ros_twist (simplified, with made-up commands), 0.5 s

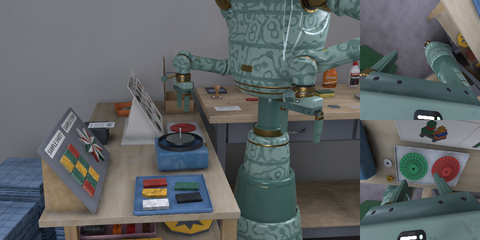R 218 -319 147, 1 -2 -100, -21 -98 1, 67. L 280 374 220, 0 0 -100, 0 -100 0, 110. Base. Camera 1246 1110 622, -55 -78 -29, -81 58 -1

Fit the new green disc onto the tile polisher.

right_twist: {linear: {x: 0.001, y: 0.039, z: -0.132}, angular: {x: 0.00, y: 0.00, z: 0.48}}
right_gripper: {position: 0.067}
left_twist: {linear: {x: 0.000, y: 0.000, z: 0.000}, angular: {x: 0.00, y: 0.00, z: 0.00}}
left_gripper: {position: 0.110}
cmd_vel: {linear: {x: 0.000, y: 0.000}, angular: {z: 0.000}}
